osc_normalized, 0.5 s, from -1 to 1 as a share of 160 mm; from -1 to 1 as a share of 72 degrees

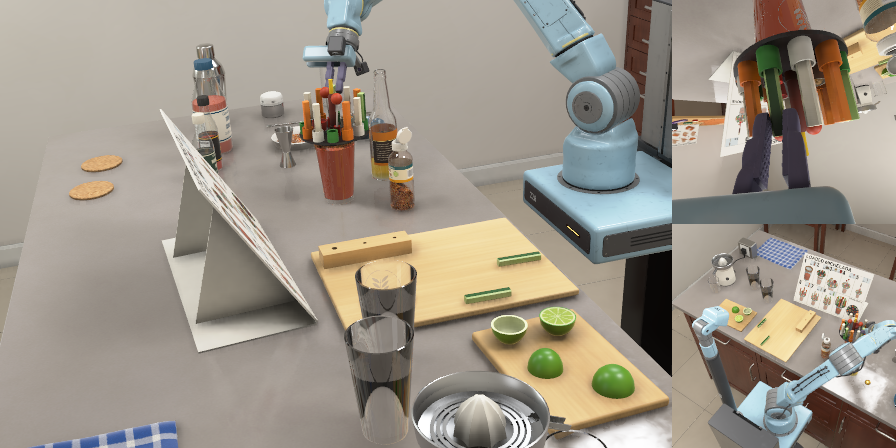R 577 -151 223, 33 58 -74, -86 51 2, 11. Base. Camera 930 1490 714, -18 -89 -43, -97 23 -8

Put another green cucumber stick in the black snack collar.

[0.000, 0.000, 0.000, 0.000, 0.000, 0.000, 0.27, 0.000, 0.000, 0.000]
